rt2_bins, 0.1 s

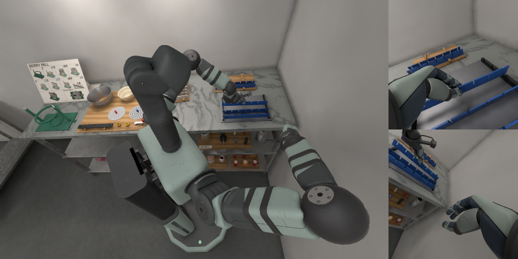R 482 -134 183, 14 9 -99, 85 49 17, 14, tips 13 26 105, 20 53 106, 5 52 106, -9 34 55. L 580 213 59, 43 -31 -85, -50 -87 6, 0, tips 12 -33 105, 21 -44 106, 6 -46 106, -8 -34 53. Base. Camera 20 -328 862, 21 55 -81, 85 -51 -13

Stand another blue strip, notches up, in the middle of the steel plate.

0 128 128 128 128 128 128 210 128 128 128 128 128 128 128 128 128 128 128 128 128 128 126 128 128 128 255 128 128 128 128 128 128 128 128 128 128 128 128 128 128 128
